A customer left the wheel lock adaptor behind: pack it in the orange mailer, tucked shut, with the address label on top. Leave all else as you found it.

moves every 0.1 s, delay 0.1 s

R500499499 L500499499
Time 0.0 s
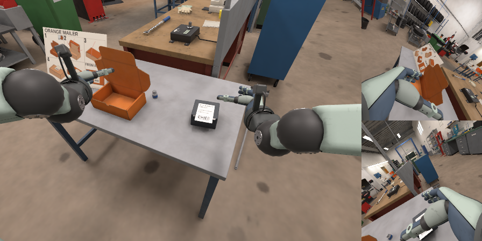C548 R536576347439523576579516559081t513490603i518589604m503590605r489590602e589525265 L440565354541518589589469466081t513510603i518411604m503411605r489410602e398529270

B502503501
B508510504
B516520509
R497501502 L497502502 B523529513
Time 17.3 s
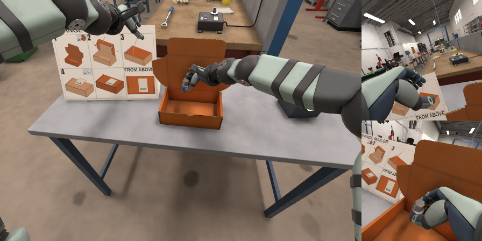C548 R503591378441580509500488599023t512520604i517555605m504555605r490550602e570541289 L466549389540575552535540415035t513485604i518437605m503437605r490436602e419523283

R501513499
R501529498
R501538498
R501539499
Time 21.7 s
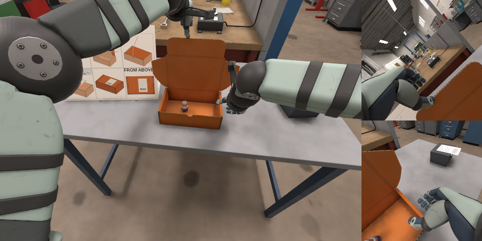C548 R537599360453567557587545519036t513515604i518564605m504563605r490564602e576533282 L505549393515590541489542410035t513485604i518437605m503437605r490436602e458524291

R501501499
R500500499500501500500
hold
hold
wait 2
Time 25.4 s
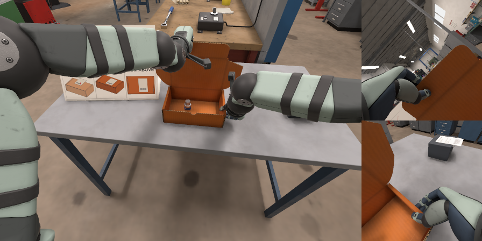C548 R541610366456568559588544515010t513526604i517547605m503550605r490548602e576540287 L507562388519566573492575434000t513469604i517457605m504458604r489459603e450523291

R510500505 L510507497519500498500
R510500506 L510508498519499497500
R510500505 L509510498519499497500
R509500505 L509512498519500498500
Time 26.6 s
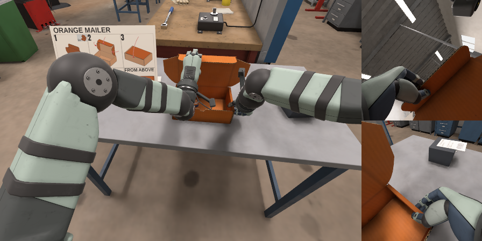C548 R549610371456568559588544515010t512526604i517546605m503550605r490548602e579542287 L514570385522516596498599484000t512468604i518458605m504457603r489458603e463538301

L502504501
L502505500497501500500t502488496i499505498m500503499r501505498
L501510497494501501500t500497499i499501500m500501500r500501500
L501516495491500501500t500501500i499500500m500499500r500499500
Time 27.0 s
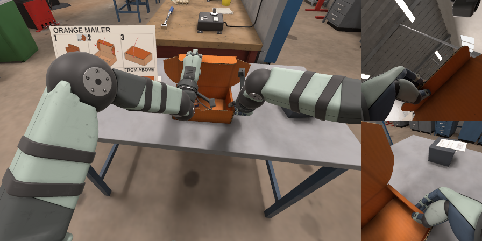C548 R549610370456568559588544515010t512526604i517546605m504549605r490549602e579542287 L514571384522519596497598481000t513469604i519457605m504457604r488458603e462537301

L500520494488500501500i500499500
L500522495485500501500i500500499m500500499r501500499
L500523499485500502500t500499499m500502498
L501523506486500502500t500499499i499500499m500503498r501503497
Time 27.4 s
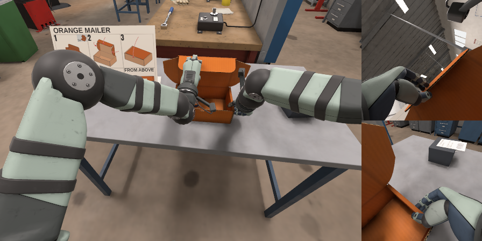C548 R549610371456568559588544515010t513526604i517547605m504550605r490549602e579542287 L513577382521534592496594466014t512476605i519452606m504447606r488447606e457537303

L502522513487501502500t501501498i500493498m500501497r501499498
L503520518489501501500t501503498i500488498m500499497r502497496
L503509518t500509500i499485499m500489499r502488497
L501505511497500500500t500511501i499487501m499487501r501487497
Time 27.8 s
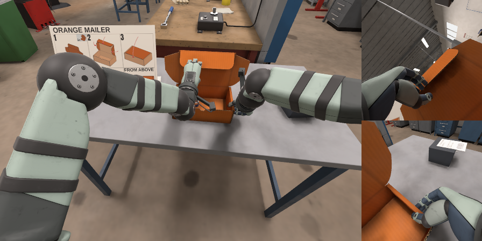C548 R549610370456568559588544515010t513526604i517546605m504549605r490548602e579541286 L514584388521546587494589455025t512480604i519441604m504444604r489441602e459539303

L499500495497500500500i499493501m499489501r502489497
L497496482497500500500t500504500m499492501r501494500e486496500
L496494477497500500500t500501500m499494501r500499502
R499500499 L496493478497500500500m500496501r499502502
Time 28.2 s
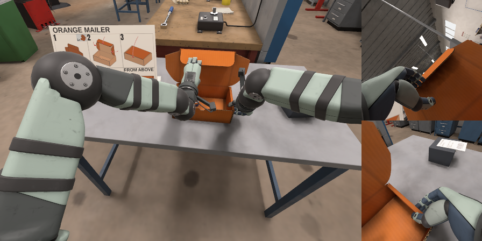C548 R549610370456568559588544515010t513526604i517546605m504549605r490548602e579541286 L514583383521549585494587451042t512487604i518433605m503432605r490431601e454538302

L497490478496500501500
L497488479496500501500m500502500
L497489480496500500500m500503500
L498491483496500500500m500503500
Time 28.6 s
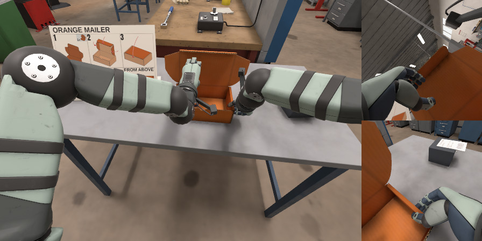C548 R549610370456568559588544515010t513526604i517546605m504549605r490548602e579541286 L513579374521554582493584446042t512487604i518434605m503432605r490433602e446536302

L499494491
Lm500501500
hold
hold
R500499499t502513496i500494498m500496498r500498499 L493499500496499498500t500498500i500502500m500503500r500502500
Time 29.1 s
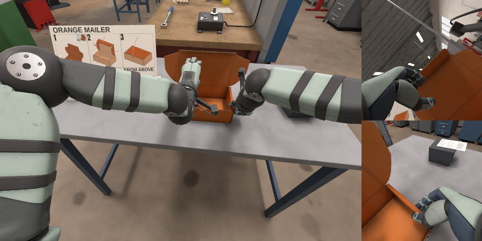C548 R549610370456568559588544515010t513526604i517546605m504549605r490548602e579541286 L512578372521556580493583444041t512487604i518434605m503434605r490433602e445536302

R500498499t500503500i500499500m500499500r500499500 L485498503492499496500t500497500m500501500r500504500
R499496499t500499500i500501500m500501500r500501500 L479496505489499494500t501490499i500505499m500503499r500503500
R499493498 L476495506486498493500t500498500i500502500m500502500e471499496
R499483495500499501500t500500499m500501500r500501500 L474495507484498493500t500495500i500504500m500503500
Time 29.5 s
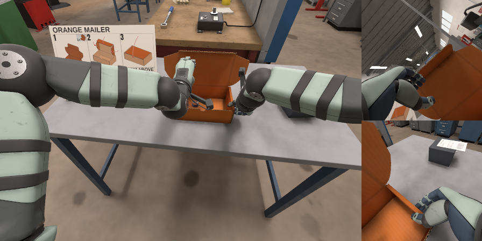C548 R549609370455568559588545515013t512524604i517548605m504550605r490549602e579541286 L506577373523565573500575434032t513482604i518438605m503436605r490437602e435535300

R500472492500498500500t500500499i500501500m500502500r500501500 L473496507484498493500t500503500i500499500m500501500
R505469495501493496500t500496500i500504500m500504500r500504500 L474495507485498492500i500499500
R511472500502488493500t500493500i500511500m500508500r500509500 L475494508485498492500t500503500m500499500
R513479505502486492500t500491501i500513500m500510500r500512500 L476494512485499492500
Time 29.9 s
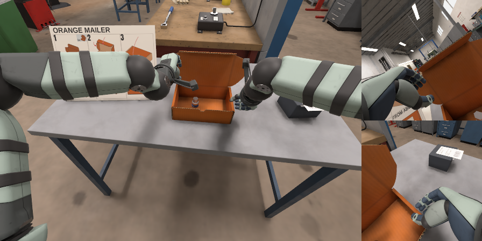C548 R551598368454569556588541523017t512522604i517551605m504553605r490552602e582535281 L495576377529577556510556418033t513483604i518438605m503438605r490437602e424535297

R514484507503485492500t500494500i501510500 L476493514485499492500
R514486508503485492500t500498500m499505500 L476491517485498493500
R514485507503485492500 L478488520484498493500
R513485507503485492500 L481487525484498492500
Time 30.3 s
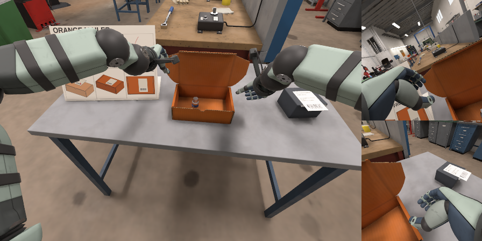C548 R557591371451573548585529544034t512516604i518562605m504562605r490563602e586533277 L484573383538585538517534407034t513484604i518438605m503437605r490437602e420536296

R513485508503485492500 L483487528485498493500
R513485509502485492500 L489492527487499494500
R513483510502485492500 L496497524489499494500
R511479511503485492500 L503502520492499496500
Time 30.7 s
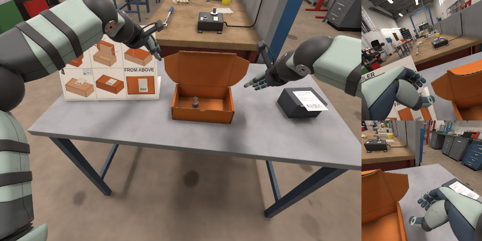C548 R562584375450578539575516564034t512516604i518562605m503563605r490563602e588532275 L478569395546587519521510403034t513484604i518438605m503437605r490437602e432538301

R510475513503485492500 L507505514496499498500
R509473515503485492500 L505503507498499499500
R506472518503485492500
R503479520502487493500
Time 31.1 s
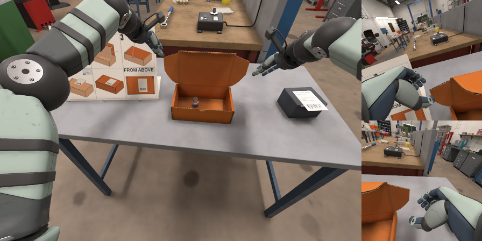C548 R567573382452582531560505580034t512516604i518562605m503563605r490563602e583532277 L480571401549586514523503403034t513484604i518438605m503437605r490437602e442540304

R499488520502489494500
R496499519502492495500
R495505516501494497500
R496504509501497499500
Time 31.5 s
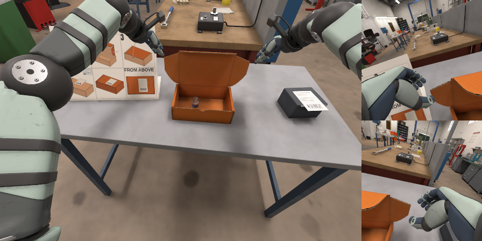C548 R566570390456586526546497589034t512516604i518562605m503563605r490563602e576537285 L480571401549586514523503403034t513484604i518438605m503437605r490437602e442540304

hold
L500499497
hold
hold
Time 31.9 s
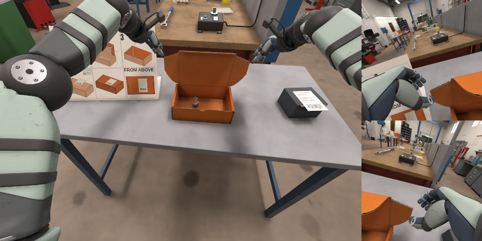C548 R565570392456586526545497589034t512516604i518562605m503563605r490563602e575537285 L481571401549586514523503403034t513484604i518438605m503437605r490437602e442540304

hold
L500501498
R501501498
hold
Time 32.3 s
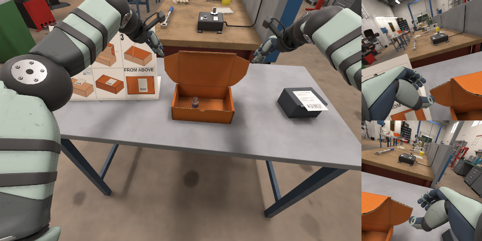C548 R565570392456586526545497589034t512516604i518562605m503563605r490563602e575537285 L481571401549586514523503403034t513484604i518438605m503437605r490437602e442540304

hold
hold
R498505506496499500500t500503500i500497500m500497500r500497500 L501506501497499500500t500497500i500503500m500503500r500503500
R497511511494498501500t500504500i500496500m500496500r500495500 L505511502494498500500t500495500i500504500m500505500r500505500
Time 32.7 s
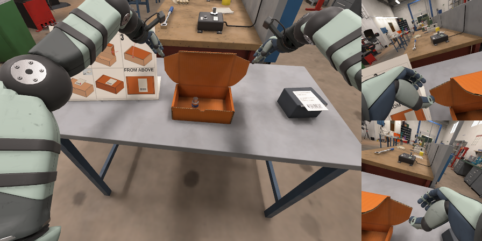C548 R566571393455586525545497589034t512516604i518562605m503563605r490563602e572540288 L481571401549586514523502403034t513484604i518438605m503437605r490437602e444541305

R492517511495498501500i500496500 L509515503495498500500i500504500e532516507
R491519506497499500500t500504500i500496500m500496500r500495500 L511517501t500496500i500504500m500505500r500505500e520515506
R490517502i500496500m500496500r500495500 L510517499499499500500t500497500i500504500m500505500r500504500e509512505
R491513500i500496500m500496500r500495500 L507514498t500497500i500504500m500505500r500505500e504508503
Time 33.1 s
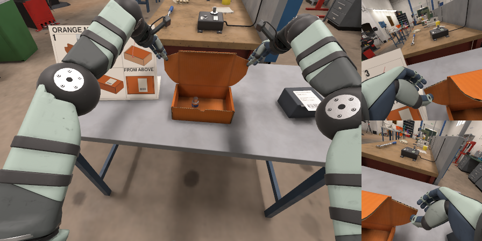C548 R562578397455587518543504590024t512521604i518557605m503558605r490557602e565549293 L485578402548587510526496403023t513479604i518443605m503443605r490443602e452546306

R494508498t500503500i500496500m500496500r500495500 L504508497t500497500i500504500m500505500r500505500e503506502
Ri500496500m500496500r500495500 Lt500497500i500504500m500505500r500505500
Rt500503500i500496500m500496500r500495500 Lt500497500i500504500m500505500r500505500
Rt500503500i500496500m500496500r500495500 Lt500496500i500504500m500505500r500505500
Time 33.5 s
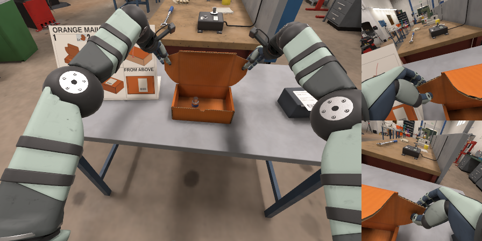C548 R560581398455587518543504590017t513524604i518552605m503553605r490550602e565549294 L486581403548587509526496404014t513475604i518448605m503450605r490449602e452547307

Rt500503500i500496500m500496500r500495500 Lt500496500i500504500m500505500r500505500
Rt500504500i500495500m500496500r500495500 Lt500496500i500505500m500505500r500505500
Rt500499500i500495500m500496500r500495500 Lt499496500i500505500m500506500r500505500
Ri500495500m500496500r500497500 Lt499500500i500505500m500501499r500499500
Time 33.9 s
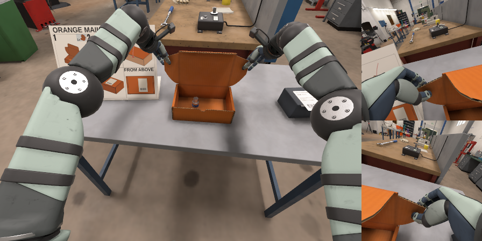C548 R560581398455587518543504590009t512526604i518547605m503548605r490544602e565549294 L486581403548587509526496404006t513472605i518453605m503454606r489454602e452547307

Ri500495500m500496500 Lt500499500i500504500m500502499r500500499
Rm500496500 Lt501494498i500501499m501503498r500501499
Rt500505500i500498499m500500499 Lt501490497i500503498m501504499r500501500
Rt501511498i499496498m500499499 Lt501487496i500503498m501505498
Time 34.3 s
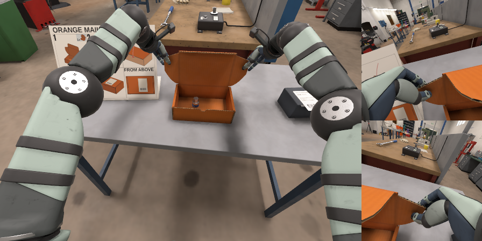C548 R561581398455587518543504590006t512524604i518542606m503544605r490542602e565549294 L486581403548587509526496404002t513471604i518457605m503455606r489455602e452547307

Rt501514497i499494498m500498499r500496500 Lr500501500
Rt501511497m500496499 Lt501490497i499503499m500506497r501503499
R499499496t501511497i500496498m501495498 L499500497
Ri500495498
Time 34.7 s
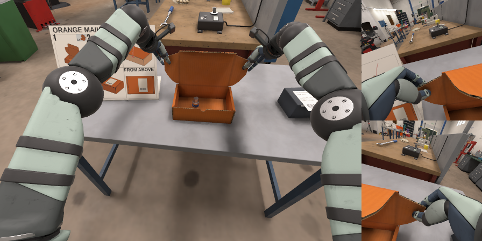C548 R560581398455587518543504590000t512529604i517540605m503544605r490539602e565549294 L486581403548587509526496403000t513469604i517458604m504455606r490455602e452547307

Rm501494498
Rm500494498
hold
hold
R499500493502504500500 L499501493501496500500
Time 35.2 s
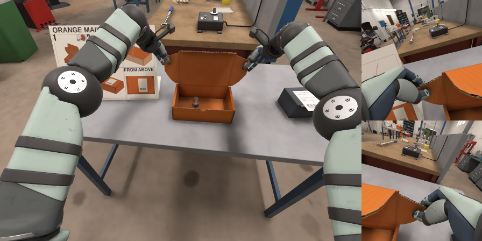C548 R560581397455587518543504590000t512529604i518540605m504544606r490538602e566548294 L486581403548587509526496403000t513469604i517458604m503455606r490455602e452547307

R497500488503509500500 L499501488503491500500
R495500483504513500500 L500501484504486499500
R494500482506516500500e518485487 L501502483505484498500
R492500482506516500500 L503502482506483498500
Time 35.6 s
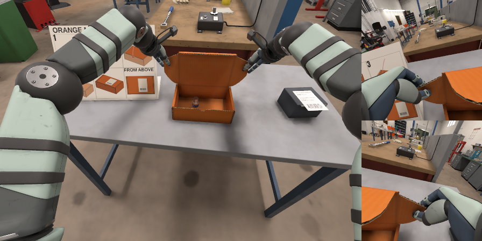C548 R560581393458586530556499583000t512529604i518539605m503544606r490538602e575539286 L486581399547586522541501409000t513469604i517458604m503455606r490455602e440543305

R491500482506516501500 L505503482506483497500
R490501483507516503500t504510497m500493496 L506503481505483495500
R488502484507516505500 L508504481505484494500
R486503485507515507500 L510505483505485492500
